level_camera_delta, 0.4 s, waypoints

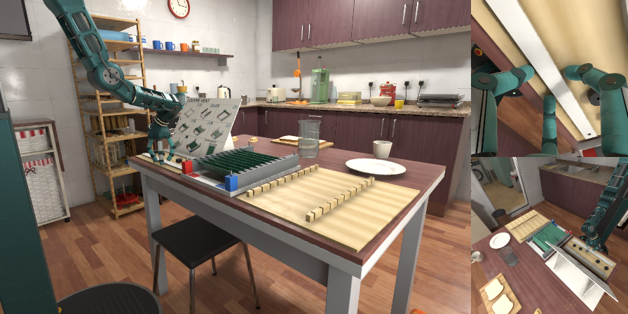R -323 298 1089, 0 100 1, 96 0 -28, 46, tips 0 -32 153, 27 15 152, -27 16 152. Base. Camera 322, -1 26 97, 100 2 0

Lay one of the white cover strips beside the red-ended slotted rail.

R500501500500500500486t500508500i494497500m507496500 B500500500
